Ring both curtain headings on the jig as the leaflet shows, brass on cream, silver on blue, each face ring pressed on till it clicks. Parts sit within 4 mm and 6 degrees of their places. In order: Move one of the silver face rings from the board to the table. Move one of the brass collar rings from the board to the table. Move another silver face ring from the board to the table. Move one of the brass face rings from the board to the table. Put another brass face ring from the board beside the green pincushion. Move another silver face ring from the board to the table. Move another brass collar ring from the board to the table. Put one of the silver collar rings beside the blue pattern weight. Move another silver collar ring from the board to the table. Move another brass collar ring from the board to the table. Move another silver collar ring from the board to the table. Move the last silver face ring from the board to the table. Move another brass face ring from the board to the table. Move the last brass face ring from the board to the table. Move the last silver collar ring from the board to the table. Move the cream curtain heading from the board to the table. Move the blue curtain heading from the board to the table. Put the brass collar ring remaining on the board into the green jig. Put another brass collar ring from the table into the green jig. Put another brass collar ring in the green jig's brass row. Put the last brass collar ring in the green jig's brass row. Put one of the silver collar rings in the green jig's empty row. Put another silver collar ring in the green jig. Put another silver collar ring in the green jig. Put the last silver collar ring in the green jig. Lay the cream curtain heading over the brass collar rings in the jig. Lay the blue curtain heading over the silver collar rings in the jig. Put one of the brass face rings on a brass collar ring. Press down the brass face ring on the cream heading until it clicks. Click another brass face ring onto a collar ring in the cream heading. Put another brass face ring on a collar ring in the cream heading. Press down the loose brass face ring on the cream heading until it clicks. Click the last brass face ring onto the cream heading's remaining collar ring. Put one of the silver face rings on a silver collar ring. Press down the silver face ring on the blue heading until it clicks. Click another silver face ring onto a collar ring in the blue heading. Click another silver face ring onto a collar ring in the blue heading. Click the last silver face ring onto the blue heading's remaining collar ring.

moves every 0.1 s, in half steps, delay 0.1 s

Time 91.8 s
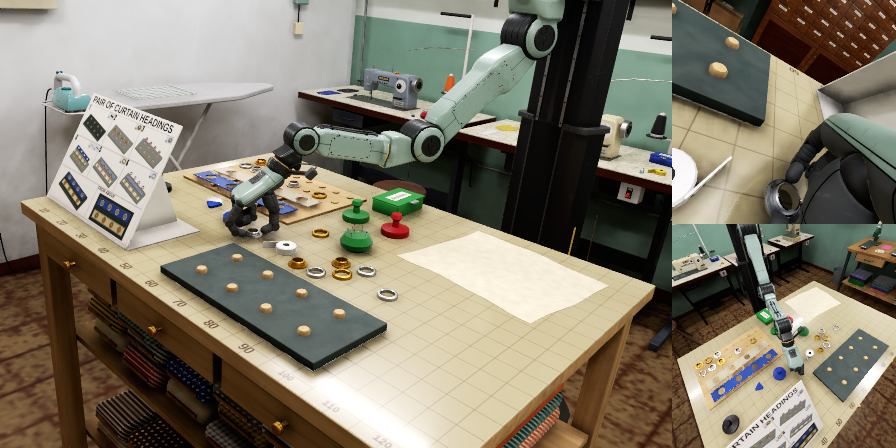C522 R460651590500600500409500458022t523528629i523584631m508554576r486551568e563598644

R502502501
hold
Rt500503499i501496499
Rt500501500i500499500
R500500500t500499500i500501500
hold
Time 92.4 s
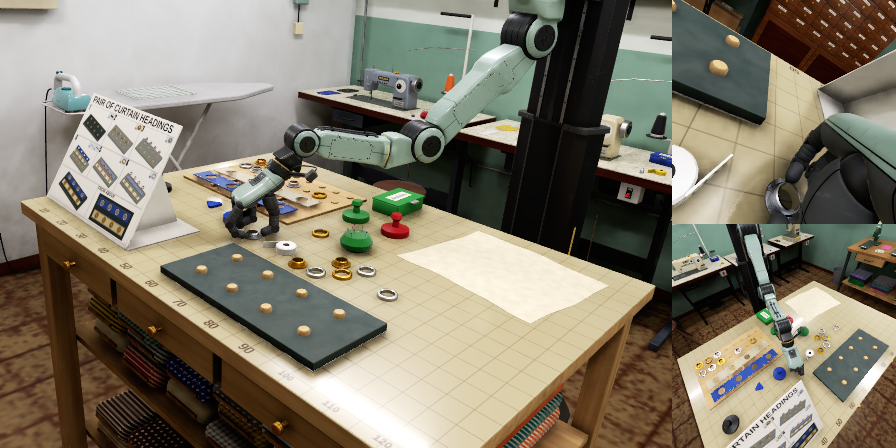C522 R460651590500600500409500458023t523527629i523584631m508554576r486551568e563598644

R500498500t500498500i500501500
R500496500i500502500
R500490500t499497500i499504500m500499503r500499502
R500462500m500498508r500499506
R500430503m500498509r501497508
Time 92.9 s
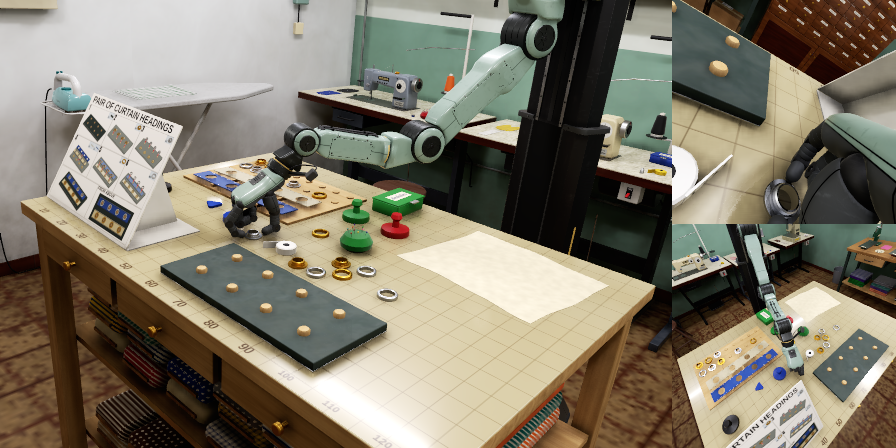C522 R460647590500600500409500458027t522524629i522588631m508553579r486550570e563598644

R501414518m500499508r501498508
R502416538500502500500m500500506
R503442567501504498500r500500503
R506472591501506498500r500500502
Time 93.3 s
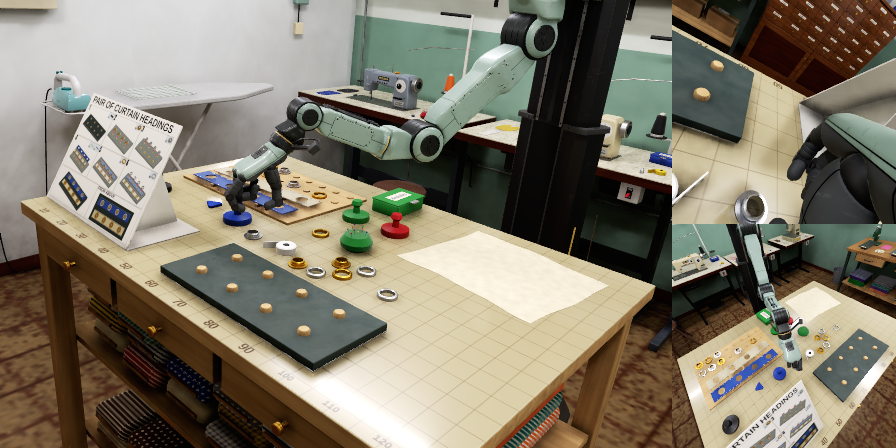C522 R461631596499600500409499459028t522524629i522588631m508552588r487548578e563599647

R506492604501508498500m500500501
R507500606501508498500
R507502606501508498500
R510502606501508498500
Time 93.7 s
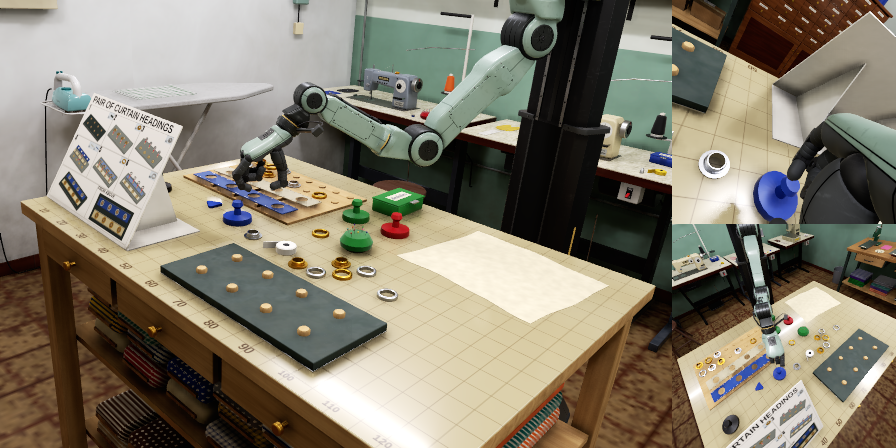C522 R462629619499600500407499464028t522524629i522588631m508552589r487548580e566606658

R508500605501508498500
R506500604501508498500
R507500606501508498500
R508500605500508500500
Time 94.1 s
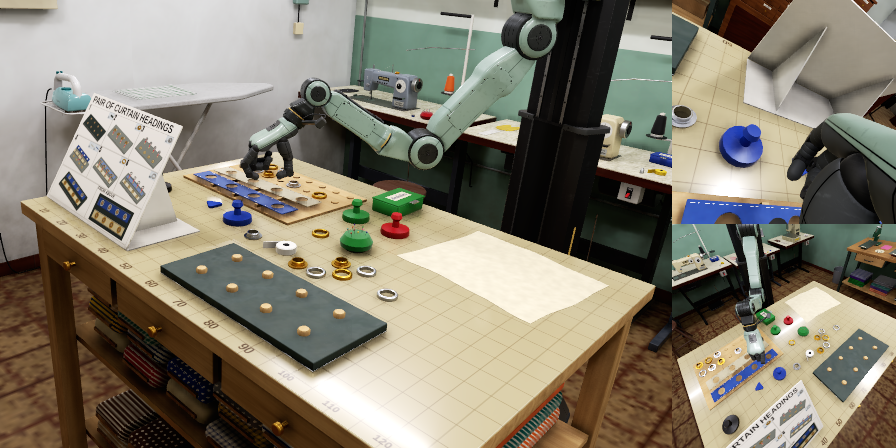C522 R464629645499600500404499470028t522524629i522588631m508552589r487548580e569610668

R506500604500508500500
R506500604501508498500
R506500604501506498500
R506500604501506498500
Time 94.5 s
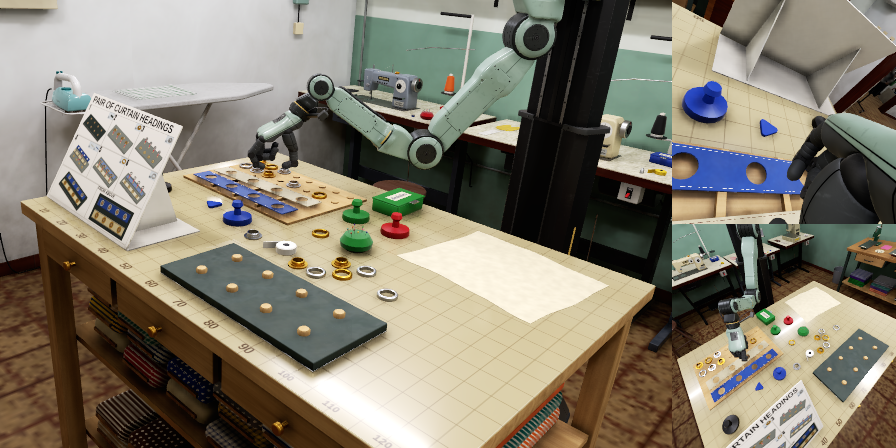C522 R466629666499600500403499475028t522524629i522588631m508552589r487548580e571611678

R509500603501508498500
R509500603500508500500
R508504602500508500500
R508508602500508500500
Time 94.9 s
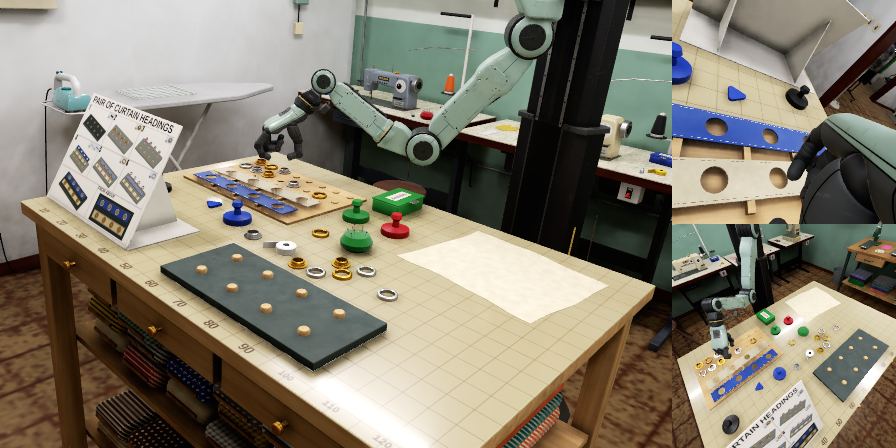C522 R468629689499600500402499481028t522524629i522588631m508552589r487548580e572611688

R507518599500508500500
R506530594501508498500
R505536578503506500500
R502532558502504501500
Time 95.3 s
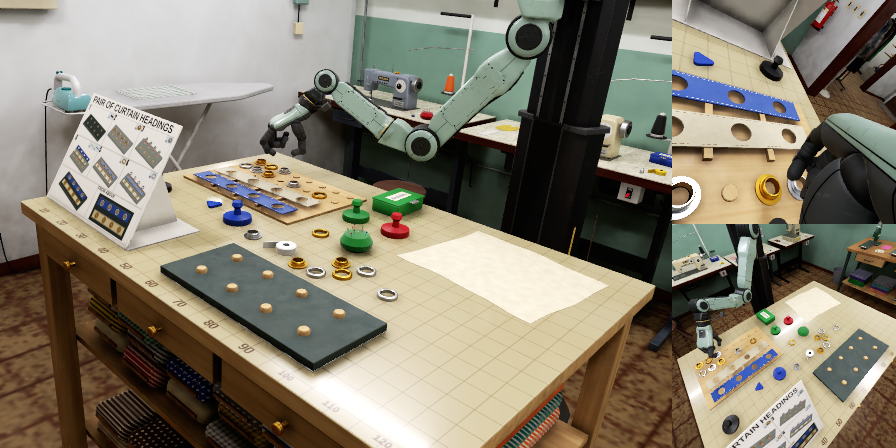C522 R469635711500600500401500486028t522524629i522588631m508552589r487548580e574611696

R503518530
R501504508
hold
hold
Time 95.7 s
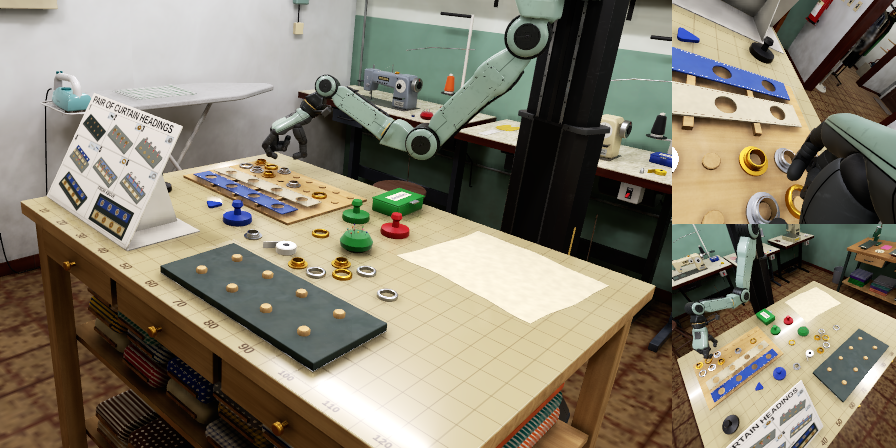C522 R469638717500600500401500488028t522524629i522588631m508552589r487548580e574611697

R500526497
R500552497
R500556497
R498540499
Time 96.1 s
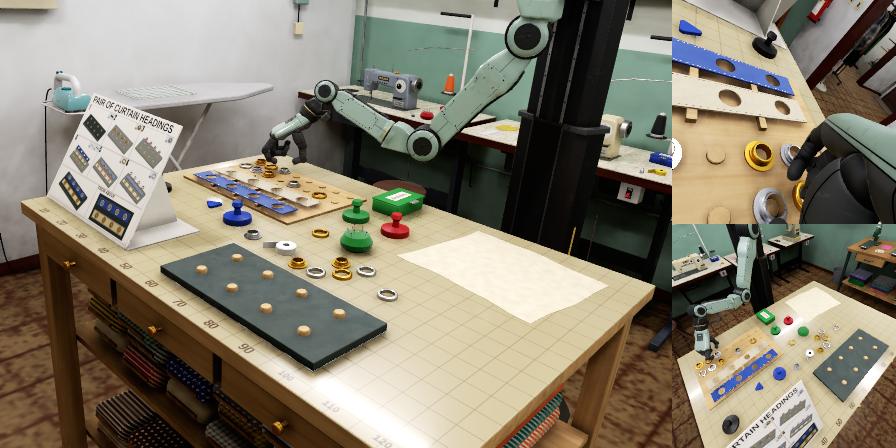C522 R469645716500600500401500488028t522524629i522588631m508552589r487548580e576613696

R500522500
hold
hold
Rt500504500i500496500
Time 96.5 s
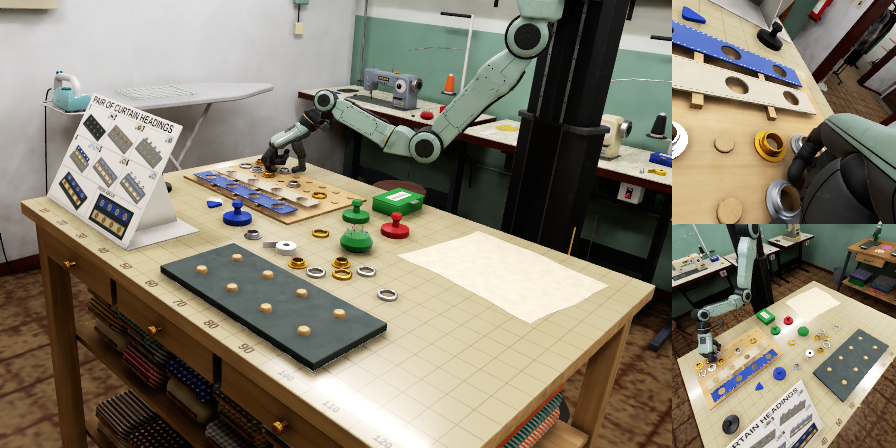C522 R469649716500600500401500488028t522524629i522588630m508552589r487548580e577613696

Rt501505500i501495500
Rt501505500
Rt500503500i500495501
Rt500499499i500499500
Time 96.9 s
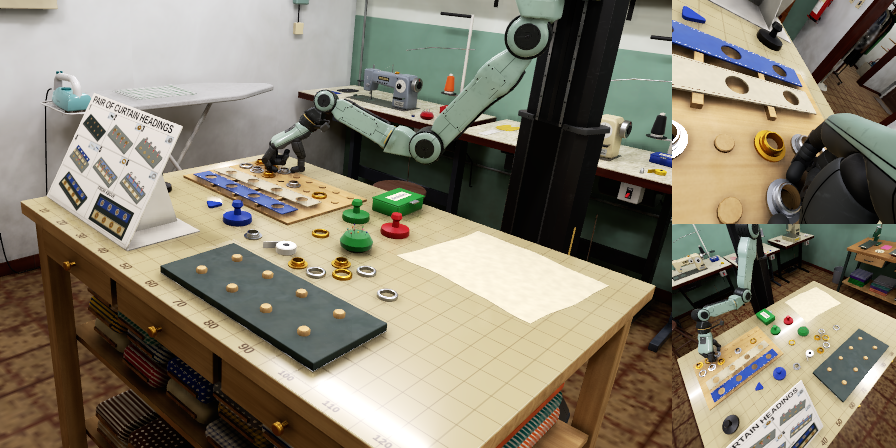C522 R469649716499600500401500488021t522528629i523584630m508552589r487548580e577613696

Rt500501499i500498499m500500498r500500499
Rt500503498i500497498m500500496r500500496
hold
R501480498t500504499i500496500m500500496r500500496
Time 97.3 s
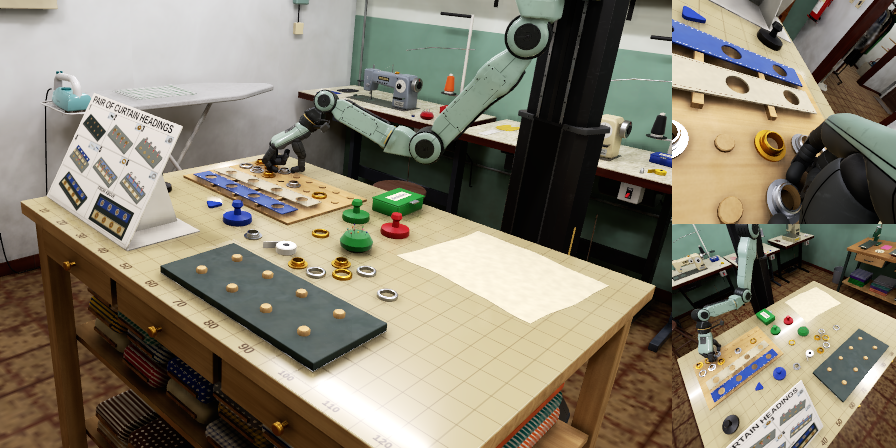C522 R469649716500600500401500488021t522528628i523584629m508552586r487548576e577613696

R500444500m500500496r500500497
R499418487500502500500i501495499m500500496r500500497
R500412463m500500496r500500497
R501430434501502498500m500500496r500501497
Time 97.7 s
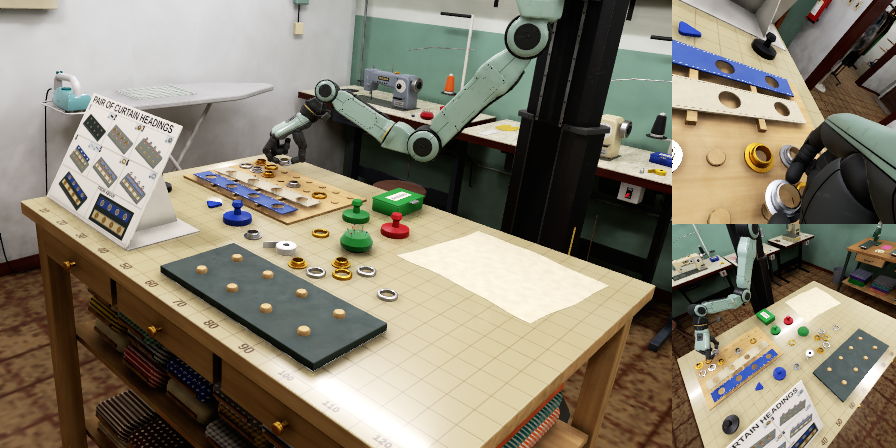C522 R470637714499600500401499489021t522528629i523583631m508552582r487548573e574611695

R503464408501504498500
R502490392498506499500m500501497r500501497
R501500390498506499500
R503500391500506500500
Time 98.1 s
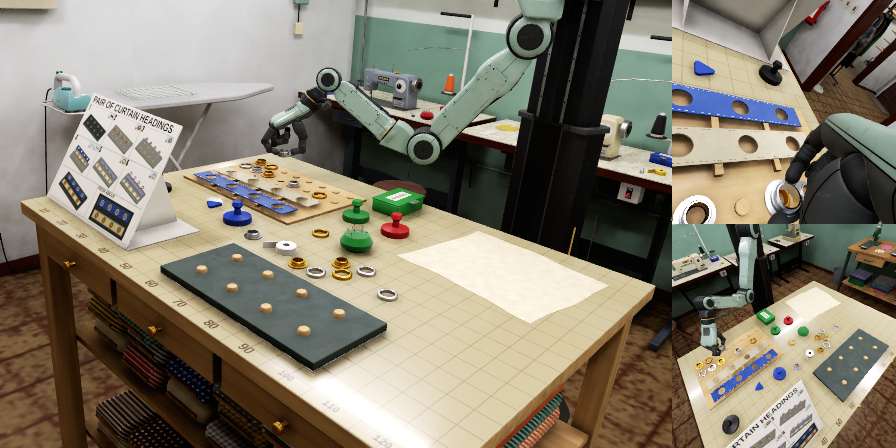C522 R470630690500600500400500493021t522528629i523583631m508553577r487550569e574613685

R504500392500504500500m500501499r500502499
R503500391500504500500
R503498391500506500500
R504500389498504499500
